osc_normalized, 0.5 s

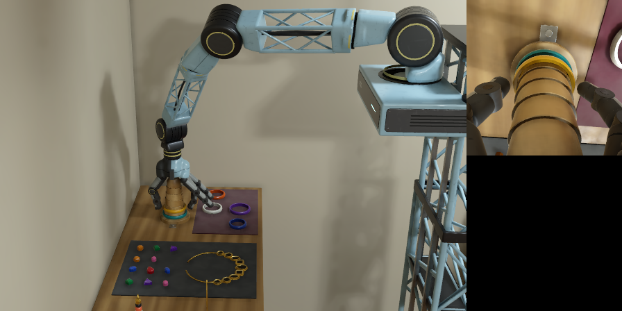R 732 -328 53, -1 0 -100, -100 -5 1, 88, tips 0 -57 176, 30 123 158, 0 54 178, -30 124 158. Camera 472 1618 1059, 3 -92 -39, -100 -3 0

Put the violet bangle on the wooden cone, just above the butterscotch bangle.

[-0.088, 0.190, 0.072, -0.104, -0.002, 0.102, -0.16, 0.000, 0.000, 0.000, 0.000, 0.000, 0.000, 0.000, 0.000, 0.000, 0.000, 0.011, -0.007]
